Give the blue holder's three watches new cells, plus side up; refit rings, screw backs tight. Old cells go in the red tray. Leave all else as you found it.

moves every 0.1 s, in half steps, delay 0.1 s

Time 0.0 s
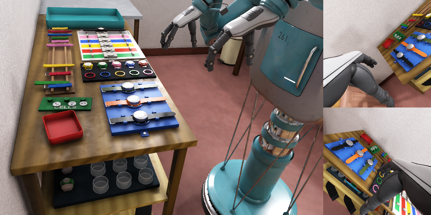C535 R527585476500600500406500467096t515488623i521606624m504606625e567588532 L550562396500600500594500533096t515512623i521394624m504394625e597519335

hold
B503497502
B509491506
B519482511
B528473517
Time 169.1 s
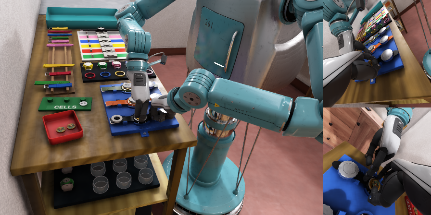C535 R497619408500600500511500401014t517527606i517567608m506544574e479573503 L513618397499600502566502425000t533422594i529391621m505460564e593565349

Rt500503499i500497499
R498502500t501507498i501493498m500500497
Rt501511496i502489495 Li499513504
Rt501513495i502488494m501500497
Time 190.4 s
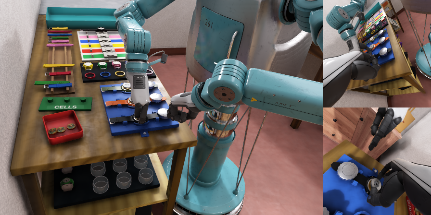C535 R497619408499599511511511401016t518525607i518567608m506545563e479571497 L526607383501600499566498425000t533422594i529391621m505460564e607553344

R499502508488500498500
R499504506486500500500
R500504502486500498500t500504498i501495498
R500502500t500501500i500498500
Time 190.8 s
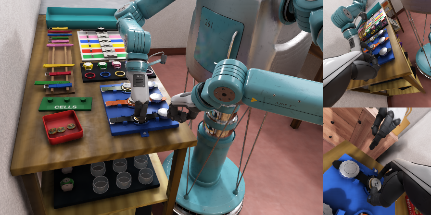C535 R497619409499600503511503401016t518525607i518568608m506545563e478573501 L526607383501600499566498425000t533422594i529391621m505460564e607553344

R500500498t500499500i500501500
Rt500498500
R500498498t500497500i500502500
Rt499497500i499504500m500499502
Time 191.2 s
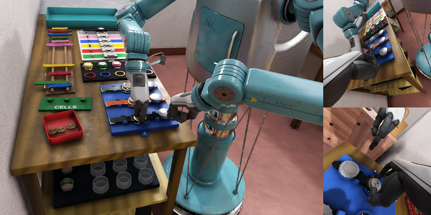C535 R497619408500600501511501401018t518524607i518568608m506545563e479573503 L526607383501600499566498425000t533422594i529391621m505460564e607553344

Rm500499506
Rm500498507
Rm500499507
Rm500500505
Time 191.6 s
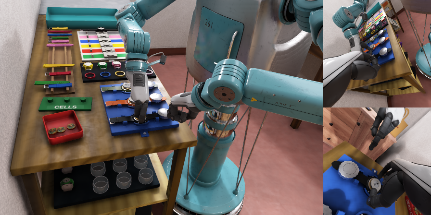C535 R497619408500600501511500401021t517522607i517572608m506543570e479573503 L526607383501600499566498425000t533422594i529391621m505460564e607553344

R500492500
R500476500m500501502
R505468511500496500500t499495500i499505500
R514472532500488502500t499492502i499508502m500500501
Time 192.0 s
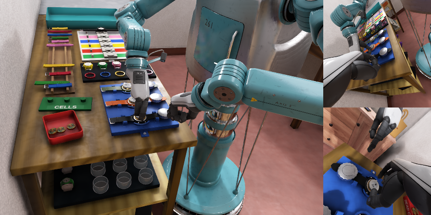C535 R497615409500600500512500401023t516520607i516573608m506544574e478572503 L526607383501600499566498425000t533422594i529391621m505460564e607553344

R523480555500478500500i499507502
R532488579500470500500
R539492590500466500500
R539492588500466498500e485484567
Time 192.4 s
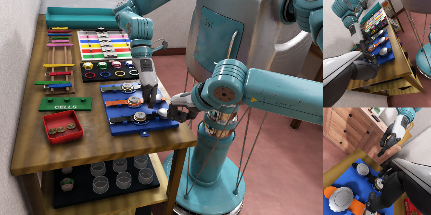C535 R503612421499600500528500404033t516514609i515580610m506544574e475571511 L526607383501600499566498425000t533422594i529391621m505460564e607553344

R533494573502472498500e487482553
R523496553502480500500
R514498532502488500500
hold
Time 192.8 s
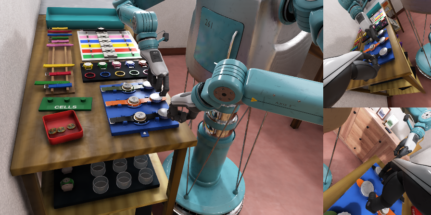C535 R509611435499600500545500411033t516514609i515580610m506543574e473568522 L526607383501600499566498425000t533422594i529391621m505460564e607553344

R502500502500498498500
hold
hold
hold
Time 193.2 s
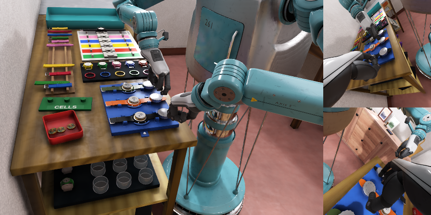C535 R509611436500600500546500411033t516514609i515580610m506543574e473568524 L526607383501600499566498425000t533422594i529391621m505460564e607553344

Lt500507508i499500501m500501504
Lt497529524i498501501m500501522
Lt491557531i496503502m500474552
Lt487572522i496504502m501441554
Lt486561507m501442535
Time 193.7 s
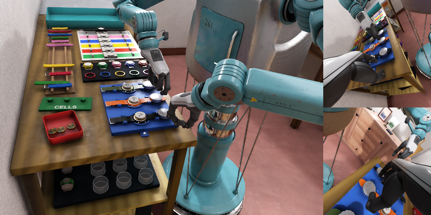C535 R509611436500600500546500411033t516514609i515580610m506543574e473568524 L526607383501600499566498425023t528460623i526392623m505451605e607553344

Lt490539497m501461509
Lm500481500
Lt498508498m500490500
hold
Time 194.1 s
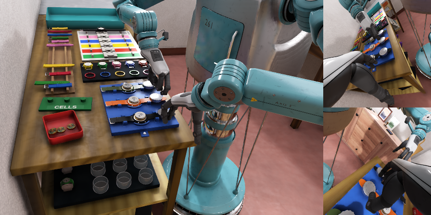C535 R509611436500600500546500411033t516514609i515580610m506543574e473568524 L526607383501600499566498425096t516510624i524394624m506397625e607553344

Rt500499503i500503504m500500503
Rt501493511i502510512m499503520
Rt501484514i503519514m499524541
Rt498478511i504520509m500547544
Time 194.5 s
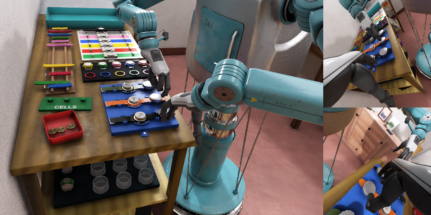C535 R509611436500600500546500411042t516509616i516588619m505544588e473568524 L526607383501600499566498425096t516512623i524394624m506394626e607553344

Rt500483504i506510503m501558528
Rt500490500i505505500m501539510
Rt500496499i504502500m501520501
hold
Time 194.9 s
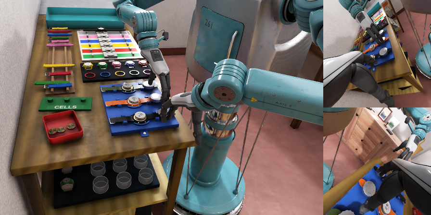C535 R509611436500600500546500411096t516488623i523605624m506603626e473568524 L526607383501600499566498425096t516512623i524394624m506394626e607553344

Rt499505501i501496501m500499500
Rt499511501i500491501m500491500
Rt500515501i500489500m500489500
Rt500513500i500492499m500489499
